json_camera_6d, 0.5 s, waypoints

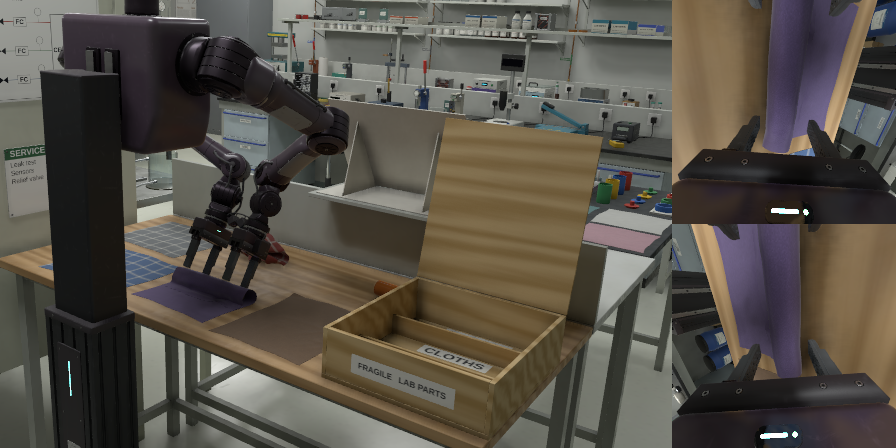R -251 140 1809, -34 93 -17, 47 32 82, 67. L -364 113 1886, -34 93 -17, -47 -32 -82, 68. Base. Camera 1544, 4 -96 -28
{"right": {"position": [-0.251, 0.140, 1.809], "rotation": [-0.817, -0.198, 0.542, 0.468, 0.321, 0.823], "gripper": 0.067}, "left": {"position": [-0.364, 0.113, 1.886], "rotation": [0.814, 0.196, -0.547, -0.474, -0.321, -0.820], "gripper": 0.068}, "base": [0.000, 0.000, 0.000]}

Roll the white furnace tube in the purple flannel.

{"right": {"position": [-0.256, 0.157, 1.808], "rotation": [-0.817, -0.198, 0.542, 0.444, 0.384, 0.810], "gripper": 0.060}, "left": {"position": [-0.369, 0.129, 1.886], "rotation": [0.814, 0.197, -0.547, -0.449, -0.383, -0.807], "gripper": 0.060}, "base": [0.000, -0.001, 0.000]}
